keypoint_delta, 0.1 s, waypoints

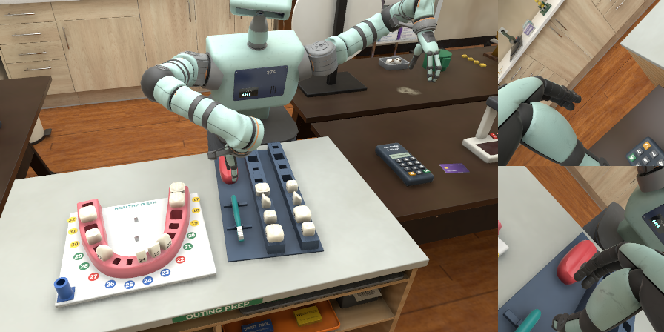R -44 624 847, 0 100 -1, -23 1 97, 44, tips 13 11 104, 18 67 105, 4 68 105. L 513 441 1099, 0 100 0, -26 0 97, 81, tips 13 10 103, 18 -89 104, 3 -90 105. Base. Camera 733, 0 58 81, 100 0 0

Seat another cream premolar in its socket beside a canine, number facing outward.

R546500503472500504528500495t500500500i500499500m500499500 L499500500500499500500499500 B501501500
